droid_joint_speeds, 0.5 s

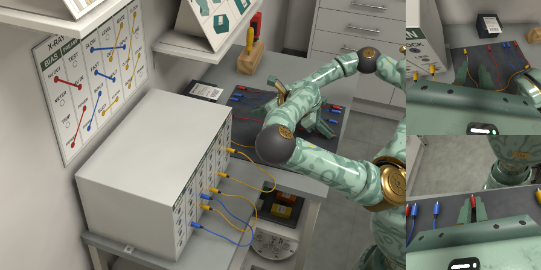R joints 115 4 -119 74 -98 140 -21, 433 -85 867, -66 -37 -65, -50 87 1, 12. L joints 142 42 -112 127 -143 86 -115, 574 162 1027, 77 0 -64, 0 -100 -1, 26. Torso joints 192. Base. Camera -100 1101 1891, 54 -54 -65, -71 -70 0

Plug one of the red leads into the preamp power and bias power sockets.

[0.16, 0.30, 0.37, 0.67, -0.20, -0.55, 0.27, 1.00, -0.27, -0.32, -0.01, -0.47, -0.09, -0.17, 0.05, 0.77, 0.000, 0.000, 0.000, 0.000]
